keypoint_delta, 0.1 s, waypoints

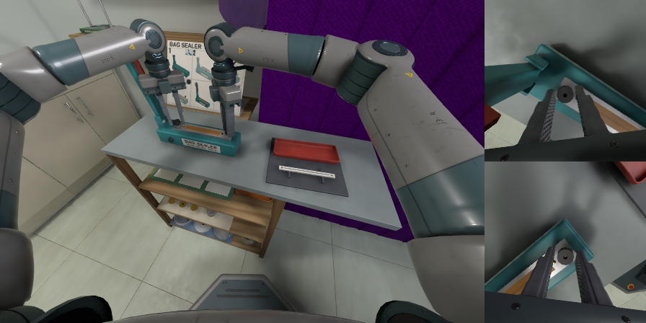R -50 352 480, 0 100 0, 42 0 -91, 34. L -256 352 543, -1 100 0, 91 1 42, 34. Base. Camera 448, 0 74 68, 100 0 0

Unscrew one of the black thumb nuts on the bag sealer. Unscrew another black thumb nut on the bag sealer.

R500500500511499467489499533 L500500500468500488533501510 B500500500
